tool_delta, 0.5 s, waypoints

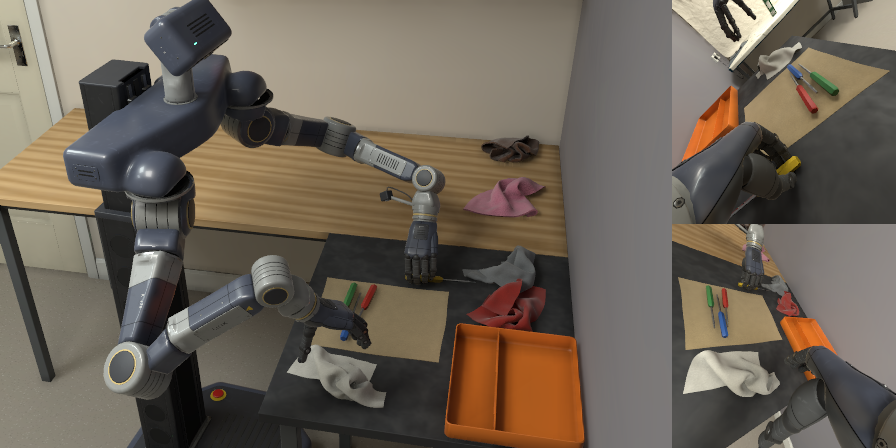R -25 976 1099, 0 100 0, 88 0 48, 96, tips 15 -12 123, 21 106 124, 4 106 125, -13 107 122, -28 104 102. L 177 1113 1510, 3 100 -1, 25 0 97, 15, tips 15 -31 125, 21 -62 125, 4 -60 126, -13 -58 122, -28 -61 109. Base. Camera 1129, -1 54 84, 100 1 0

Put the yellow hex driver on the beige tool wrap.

R500500500t500500500 L500500500500500500485t502477492i500510497m500507497r500503499l500503500 B500500500
